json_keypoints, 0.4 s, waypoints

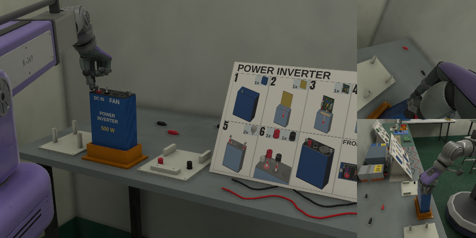R 784 48 212, 0 -1 -100, 100 -10 0, 0, tips 18 43 121, 18 54 121, 7 35 82, -9 30 74, -17 32 64. Base. Camera -546 -453 535, 94 18 -29, 18 -98 -2
{"arm": {"points": [783.5, 49.2, 332.4, 773.9, 49.4, 212.4, 793.8, 47.5, 212.5], "thumb": [18.4, 42.8, 120.6], "index": [17.8, 54.1, 120.6], "middle": [6.7, 34.8, 82.0], "ring": [-8.6, 30.3, 74.4], "little": [-17.4, 32.1, 64.4]}, "base": [0.0, 0.0, 0.000]}

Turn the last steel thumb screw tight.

{"arm": {"points": [783.6, 47.6, 331.4, 773.1, 47.8, 211.4, 794.7, 45.6, 211.5], "thumb": [15.3, 34.0, 120.7], "index": [15.8, 67.1, 122.6], "middle": [6.6, 34.0, 81.5], "ring": [-8.7, 30.3, 74.3], "little": [-17.3, 32.1, 64.2]}}
